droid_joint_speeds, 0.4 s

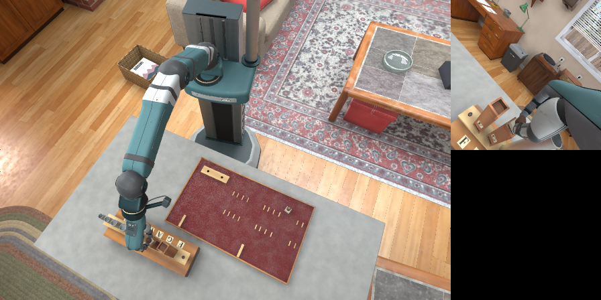R joints 0 49 50 46 4, 806 21 285, -3 5 -100, 100 -6 -3, 4, tips 15 33 125, 16 59 125, 6 44 66. Torso joints 700. Base. Camera 861 331 1154, -42 -15 -89, -24 97 -5

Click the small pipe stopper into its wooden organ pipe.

[0.00, 0.00, 0.04, -0.04, 0.00, 1.00, 0.000, 0.000, 0.000, 0.000, 0.000, 0.000, 0.000, 0.000, 0.000, 0.000, 0.000, 0.000, 0.000]
